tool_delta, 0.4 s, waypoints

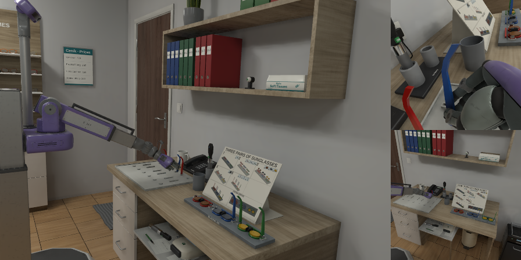R -95 536 1866, 62 64 45, 58 3 -82, 1, tips 16 40 122, 23 59 122, 6 53 123, -8 29 64, -17 31 57. Base. Camera 618, 1 15 99, 100 -4 0

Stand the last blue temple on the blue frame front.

R482654457503497500499t498509496i500497499m500493496r499500499l501500501 B500500500
